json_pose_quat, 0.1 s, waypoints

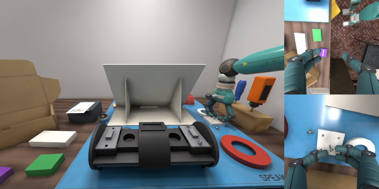R 537 -429 824, -1 1 -100, 100 8 -1, 14, tips 0 -16 129, 12 15 130, -12 15 131. L 359 260 985, 0 0 -100, -99 15 0, 53, tips 0 36 146, 12 -35 146, -12 -34 147. Base. Head -9 19. Camera 200 -15 1084, 93 -15 -32, -16 -99 0
{"right": {"position": [0.537, -0.429, 0.824], "rotation": [0.005, -0.677, -0.736, 0.000], "gripper": 0.014, "thumb": [0.000, -0.016, 0.129], "index": [0.012, 0.015, 0.130], "middle": [-0.012, 0.015, 0.131]}, "left": {"position": [0.359, 0.260, 0.985], "rotation": [0.001, 0.650, -0.760, -0.002], "gripper": 0.053, "thumb": [0.000, 0.036, 0.146], "index": [0.012, -0.035, 0.146], "middle": [-0.012, -0.034, 0.147]}, "base": [0.000, 0.000, 0.000], "head": [-0.164, 0.329]}

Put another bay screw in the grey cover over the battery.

{"left": {"position": [0.360, 0.259, 0.984], "rotation": [0.002, 0.654, -0.756, -0.004], "thumb": [0.000, 0.035, 0.146], "index": [0.012, -0.034, 0.146]}}
